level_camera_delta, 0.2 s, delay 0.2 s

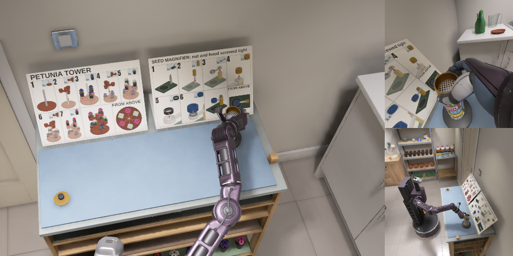R 217 1372 1060, -21 60 77, 96 0 27, 51, tips 12 8 104, 20 71 105, 6 72 105, -9 36 47, -18 35 43. Base. Camera 1551, 4 81 58, 100 -5 0

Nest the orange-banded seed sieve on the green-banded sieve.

R500506501500500500485t502517499i499492500m499492499r500500500l500500500 B500500500
